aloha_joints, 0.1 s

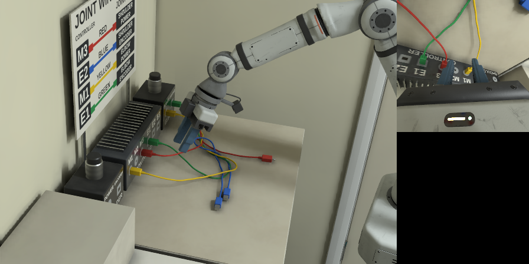R joints -21 27 95 17 36 -35, 640 265 105, 31 30 -90, -70 72 0, 36. Torso joints 380. Camera 103 1393 868, 35 -79 -50, -90 -43 6
[-0.370, 0.468, 1.658, 0.290, 0.622, -0.604, 0.32, 0.380]

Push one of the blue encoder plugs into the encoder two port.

[-0.356, 0.427, 1.723, 0.439, 0.695, -0.983, 0.32, 0.380]
